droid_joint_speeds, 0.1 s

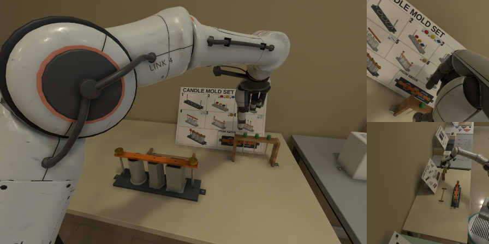R joints 18 25 70 8 63 -60, 761 -124 210, 3 1 -100, 96 27 3, 37, tips 21 26 177, 21 107 178, 9 62 106, -14 57 93, -31 55 85. Torso joints 371. Base. Camera 146 -242 495, 77 47 -44, 51 -86 -2

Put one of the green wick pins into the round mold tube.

[0.05, 0.27, -0.20, 0.03, -0.02, -0.18, 0.72, 0.000, 0.000, 0.000, 0.000, 0.000, 0.000, 0.000, 0.000, 0.000, 0.000, 0.000, 0.000, 0.000, 0.000, 0.000, 0.000, 0.000, 0.000, 0.00]
